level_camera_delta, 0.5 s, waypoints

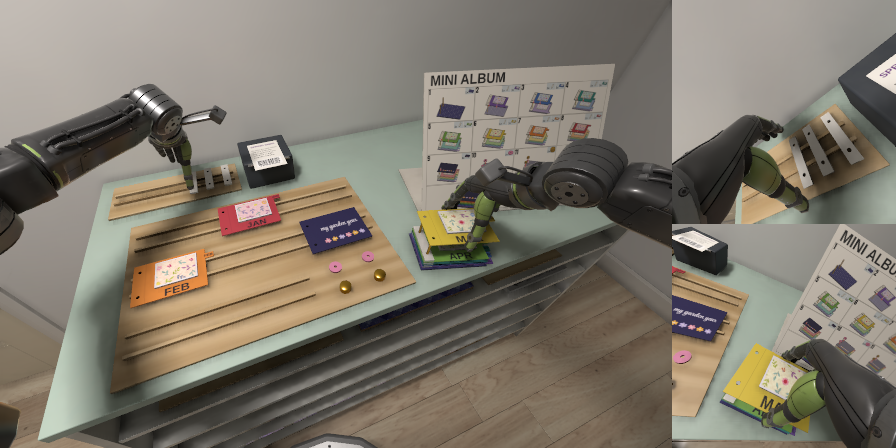R 236 399 388, -20 98 -2, -8 1 100, 86, tips 15 -4 125, 23 98 127, 6 97 125, -10 43 56, -22 42 51. L -362 419 587, -10 99 -3, 43 2 -90, 96, tips 15 12 123, 21 -106 124, 4 -106 126, -12 -107 122, -28 -105 102. Base. Head 6 46. Camera 1275, 0 72 70, 100 0 0

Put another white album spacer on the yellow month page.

R498516499499499500485t500509502i500497501m500495500r500499500l500500500 L500500500500500500500t500500500i500500500m500500500r500500500l500500500 B500500500
